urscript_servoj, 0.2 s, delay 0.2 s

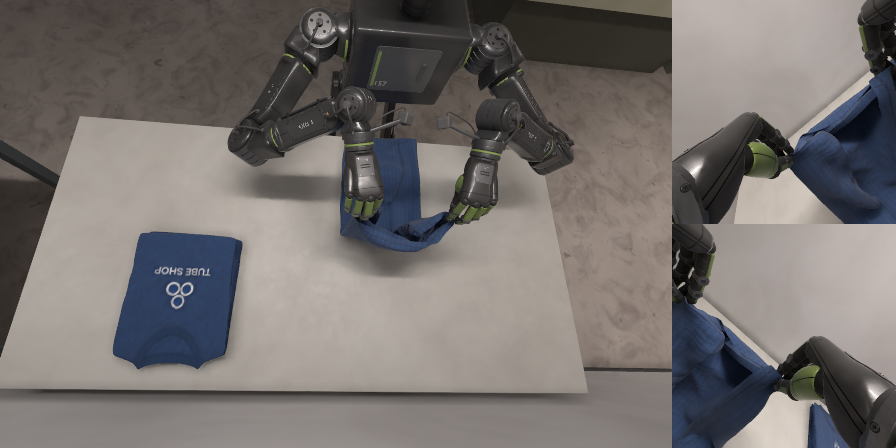R joints 69 32 -43 127 39 -103 53, 483 -103 1092, 34 6 -94, 93 16 34, 0, tips 15 38 126, 22 53 126, 4 53 128, -13 47 122, -28 49 109. L joints 75 34 -50 126 42 -100 57, 487 97 1092, 32 -5 -94, -93 17 -33, 0, tips 14 -39 125, 21 -53 126, 4 -53 126, -13 -47 122, -27 -49 110. Torso joints 383. Base. Camera 728 -237 1740, -31 9 -95, 0 100 10
servoj([1.2098, 0.5593, -0.7582, 2.2238, 0.6773, -1.7988, 0.9198]) # right
rq_move(255) # right
set_thumb([0.015, 0.038, 0.126]) # right
set_index([0.022, 0.053, 0.126]) # right
set_middle([0.004, 0.053, 0.128]) # right
set_ring([-0.013, 0.047, 0.122]) # right
set_little([-0.028, 0.049, 0.109]) # right
servoj([1.3049, 0.5941, -0.8708, 2.1934, 0.7324, -1.7456, 0.9904]) # left
rq_move(255) # left
set_thumb([0.014, -0.039, 0.125]) # left
set_index([0.021, -0.053, 0.126]) # left
set_middle([0.004, -0.053, 0.126]) # left
set_ring([-0.013, -0.047, 0.122]) # left
set_little([-0.027, -0.049, 0.110]) # left
set_torso([0.383])
set_base([0.000, 0.000, 0.0000])

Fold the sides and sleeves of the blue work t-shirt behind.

servoj([1.2122, 0.5594, -0.7507, 2.2643, 0.6886, -1.8337, 0.9416]) # right
set_thumb([0.016, 0.059, 0.118]) # right
set_index([0.020, 0.042, 0.122]) # right
set_middle([0.004, 0.044, 0.123]) # right
set_little([-0.028, 0.050, 0.109]) # right
servoj([1.3048, 0.5974, -0.8607, 2.2405, 0.7384, -1.7776, 1.0186]) # left
set_thumb([0.017, -0.056, 0.118]) # left
set_index([0.020, -0.043, 0.122]) # left
set_middle([0.004, -0.048, 0.123]) # left
set_little([-0.027, -0.049, 0.109]) # left
